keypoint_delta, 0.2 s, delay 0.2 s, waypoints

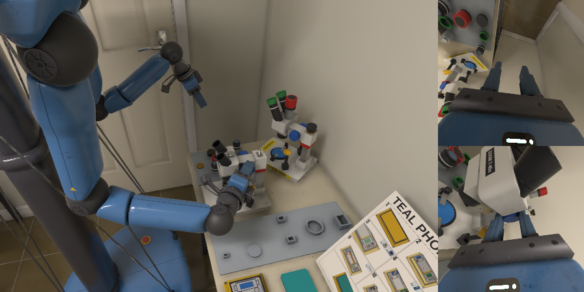R 79 639 633, 39 15 91, 22 -97 6, 34. L -79 602 976, 38 92 14, -34 0 94, 40. Base. Camera 801, -1 65 76, 100 1 0

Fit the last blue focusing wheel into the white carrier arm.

R500502513503465504488532500 L500501503500501499500500499 B500500499
